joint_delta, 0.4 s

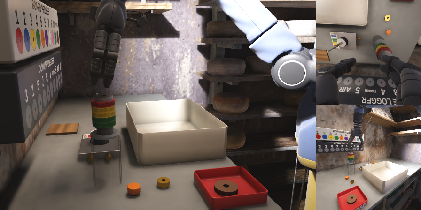R joints -7 139 9 106 -70 33 80, 643 -599 1126, 14 -17 -98, 74 68 -2, 68, tips 0 -46 177, 15 44 178, -15 44 178. Torso joints 497. Base. Camera 1162 -108 1222, -82 -52 -24, -53 85 -1

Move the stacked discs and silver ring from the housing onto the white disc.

R465514551510515467560501t500500500i500500500m500500500 B500500500
